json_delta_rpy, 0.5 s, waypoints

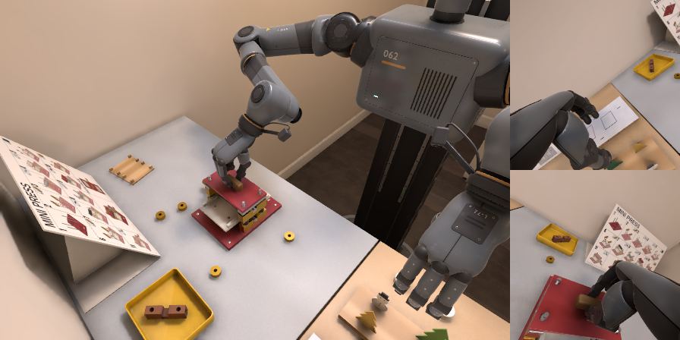R 514 -229 125, 6 0 -100, 94 -33 6, 3, tips 17 31 123, 24 56 125, 6 45 64, -14 43 56. L 535 217 255, 0 -1 -100, -100 0 0, 58, tips 17 -9 124, 27 -84 125, 6 -84 125, -16 -84 121. Base. Camera 848 213 666, -50 -53 -68, -71 71 -3

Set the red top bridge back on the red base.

{"right": {"position": {"x": -0.9, "y": 0.0, "z": -6.3}, "grip": 0.00, "thumb": {"thumb_x": -0.1, "thumb_y": -0.9, "thumb_z": -0.1}, "index": {"index_x": 0.0, "index_y": -0.9, "index_z": 0.0}, "middle": {"middle_x": 0.0, "middle_y": 0.0, "middle_z": -0.1}, "ring": {"ring_x": 0.1, "ring_y": 0.0, "ring_z": -0.1}}, "left": {"position": {"x": -0.2, "y": 0.1, "z": 0.2}, "grip": 0.60, "thumb": {"thumb_x": 0.1, "thumb_y": 0.6, "thumb_z": -0.4}, "index": {"index_x": -0.4, "index_y": -0.2, "index_z": 0.0}, "middle": {"middle_x": 0.0, "middle_y": 0.7, "middle_z": 0.1}, "ring": {"ring_x": 0.2, "ring_y": -0.2, "ring_z": 0.0}}, "base": {"forward": 0.1, "left": 0.0, "turn_left": 0.0}}
